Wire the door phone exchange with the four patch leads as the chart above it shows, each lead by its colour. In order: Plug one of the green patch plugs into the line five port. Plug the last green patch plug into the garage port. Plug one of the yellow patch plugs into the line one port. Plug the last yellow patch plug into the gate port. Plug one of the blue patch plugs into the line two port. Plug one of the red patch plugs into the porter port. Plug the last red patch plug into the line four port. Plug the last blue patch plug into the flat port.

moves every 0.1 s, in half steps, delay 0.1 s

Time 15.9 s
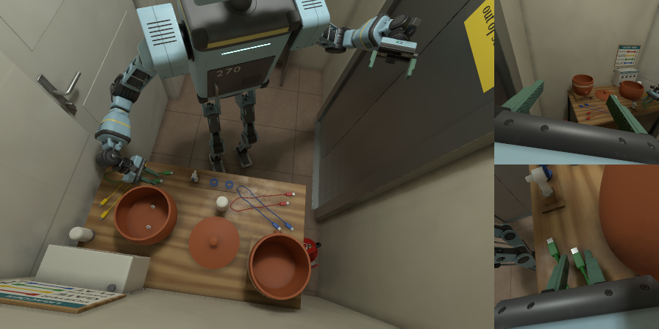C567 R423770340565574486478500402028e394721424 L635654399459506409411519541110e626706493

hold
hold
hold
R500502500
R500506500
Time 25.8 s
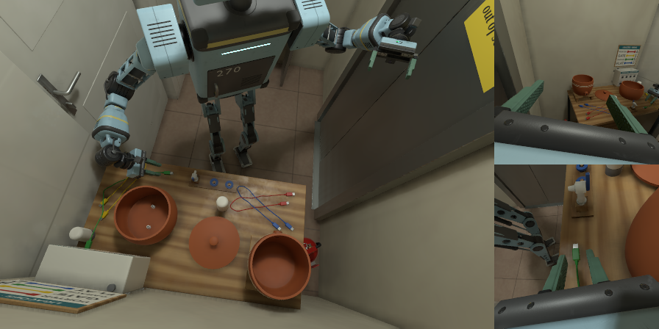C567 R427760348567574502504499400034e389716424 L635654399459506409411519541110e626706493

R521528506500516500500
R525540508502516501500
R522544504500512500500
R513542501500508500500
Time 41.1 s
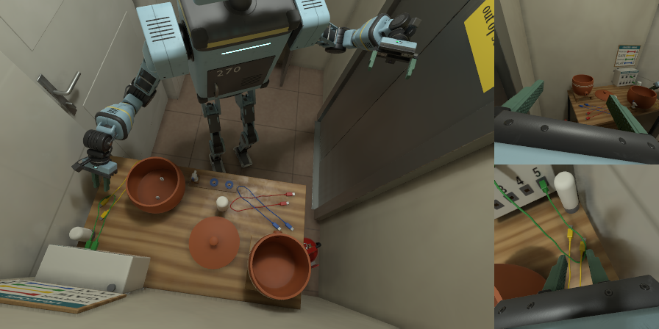C567 R373752322475579444409501542034e408730424 L635654399459506409411519541110e626706493

R477528487499526504500e504502484
R491514496501512503500e495498496
Re496498499
R500500500500500500500
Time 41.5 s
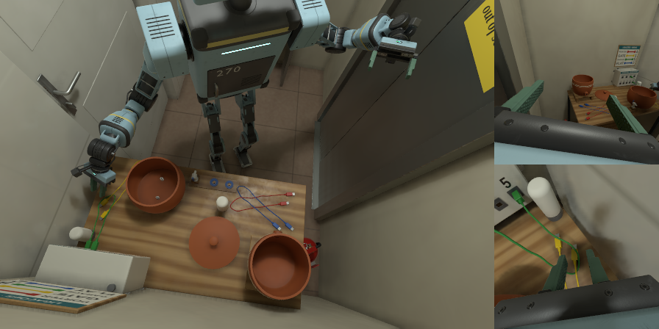C567 R369756321467579448415500553034e409730422 L635654399459506409411519541110e626706493

R501498498
R504504495500498500494
R510510487500490500500
R515516478503480499500
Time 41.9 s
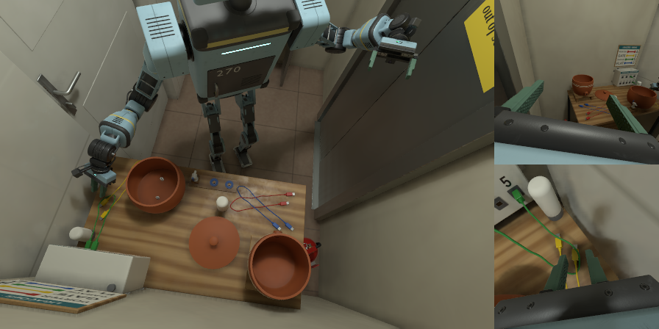C567 R370757319469579447413500550028e408730421 L635654399459506409411520541110e626706493

R519522473503474499500
R517532472501474498500
R514550482500482500500
R500552489500490500500
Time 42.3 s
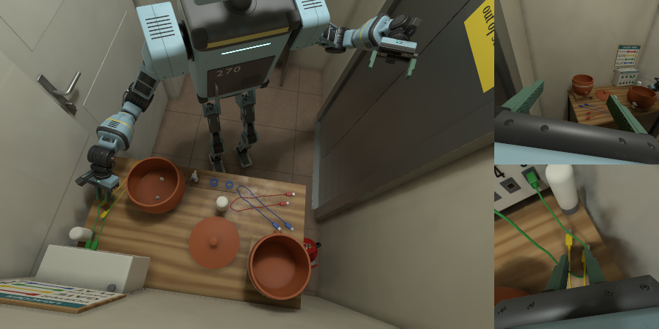C567 R374764314479580443406500535028e405729420 L635653399459506409411520541110e626706493

R480536501
R468522505
R476524506
R490524503
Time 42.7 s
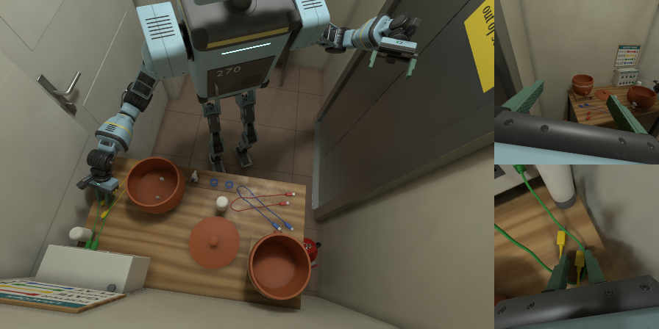C567 R369772314480580443406500533028e404728419 L635653399459506409411520541110e626706493

R497518501
R501514503
hold
R500510504503500499472
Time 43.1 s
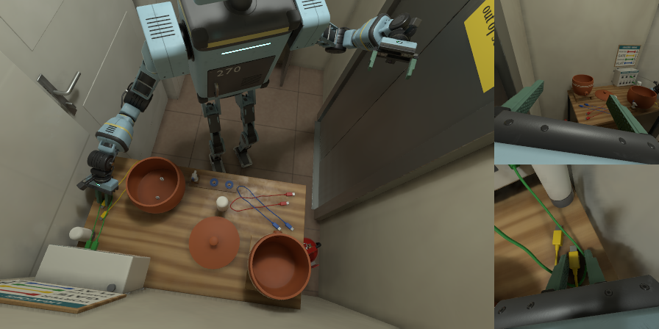C567 R369773314480579442406500533028e404728419 L635654399459506409411519541110e626706493

hold
hold
R504510501
R506508502
R520494499
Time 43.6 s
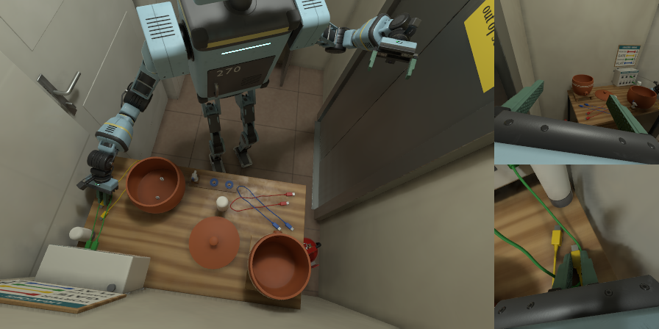C567 R368773314480579442405499533015e404728419 L635654399459506409411519541110e626706493

R538472496
R534436496
R519408501500498500500e487492499
R517400494500494500500
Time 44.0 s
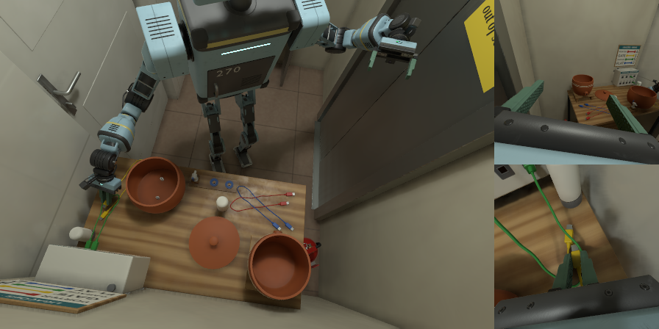C567 R375763314480580443405500533015e404728420 L635653399459506409411519541110e626706493

R530406479500490500500
R547426456500488500500
R563452438500486500500
R574476430500486500500
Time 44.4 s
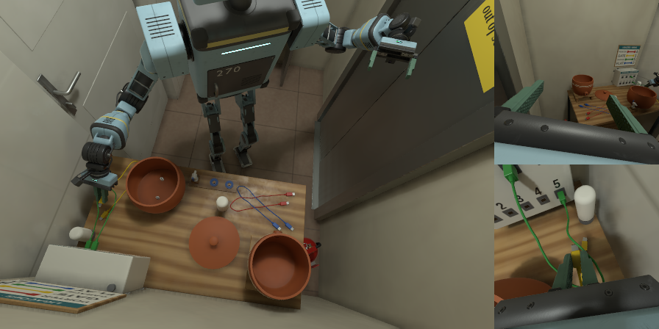C567 R383745307484580442403500525015e400725411 L635653399459506409411520541110e626706493

R579494430501490498500e520502433
R580506432501492498500e532504435
R582512433498492499500e514492441
R584518434498494499500e493476446
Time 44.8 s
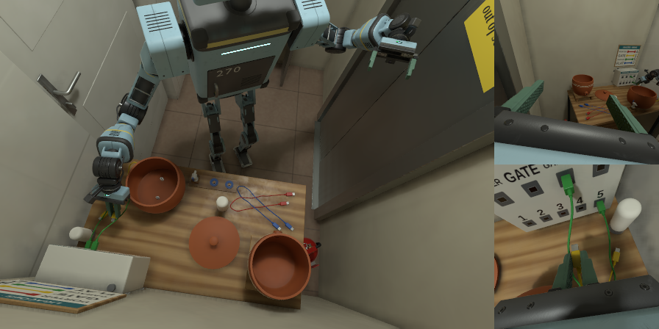C567 R400744292489580441402500518015e404724396 L635653399459506409411520541110e626706493

R581528435500494500500e497476441
R568536434e510480442
R554550437e514480443
R532542446e514482452
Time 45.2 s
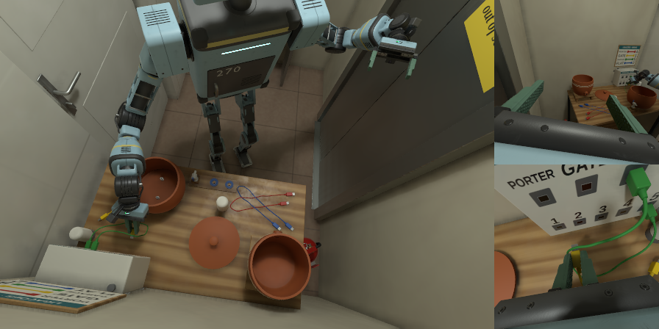C567 R416751277491580441401499515015e405719383 L635654399459506409411519541110e626706493

R515530456e513486462
R504516474e507490477
hold
hold
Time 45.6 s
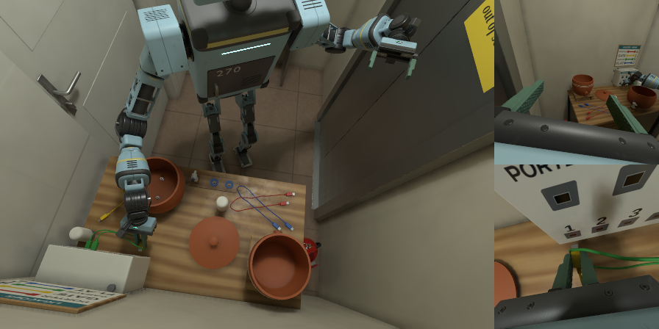C567 R419756269491580440401500515015e407717378 L635653399459506409411520541110e626706493

hold
R506490511503512497500e494494498
R513478522506524496500e490490494
R516470530510532497500e490484487
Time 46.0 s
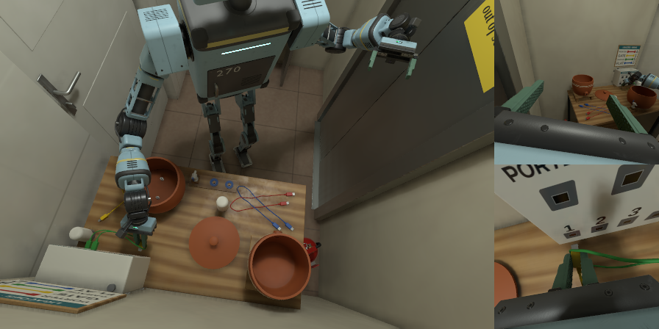C567 R420755271488581442402501521015e406716378 L635653399459506409411520541110e626706493

R519470535512536496500e490478481
R519468533510538495500e490474477
R521472534510538495500e495476474
R520474531510536495500e502480473
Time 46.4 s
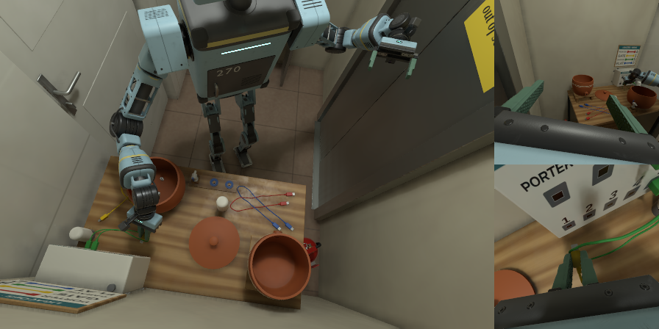C567 R424748279476585453412501547015e404711373 L635654399459506409411519541110e626706493

R521474528510534495500e508482473
R528478528508532495500e512486475
R534480528507532494500e514488475
R539484528507532492500e519490473
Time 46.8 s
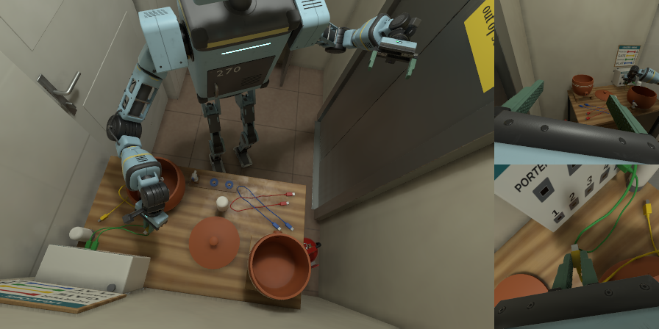C567 R429742285469588465427501568015e406707368 L635653399459506409411520541110e626706493

R542484525507532492500e524490473
R539486522507530494500e523488475
R532490517507524494500e519488479
R520494510503514497500e511494487
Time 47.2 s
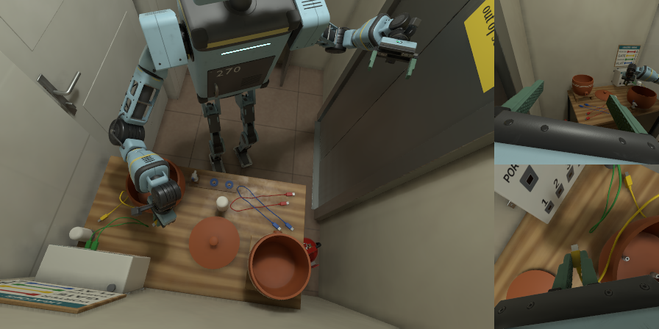C567 R438739291467592478446500584015e411705362 L635653399459506409411520541110e626706493

hold
hold
hold
hold
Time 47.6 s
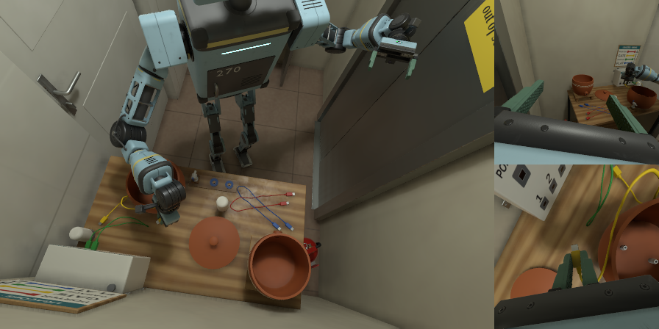C567 R439739291466592479448500585015e411705362 L635654399459506409411519541110e626706493

hold
R490506492497488501500e480488503
R479512483494474504500e459474506
R470516478492466505500e447464509
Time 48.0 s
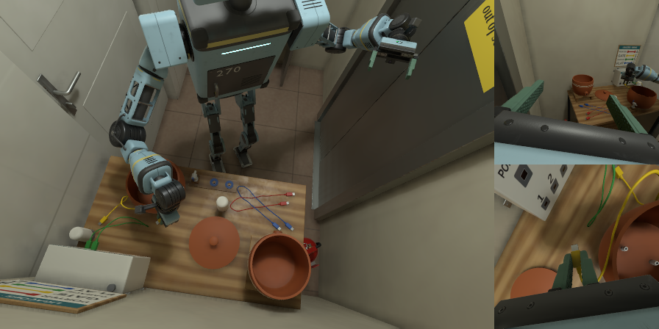C567 R438740290467591476442501582015e407702362 L635654399459506409411519541110e626706493

R467520474492460505500e447466516
R466520472491456507500e453474522
R468520472489456506500
R468520472489458506500
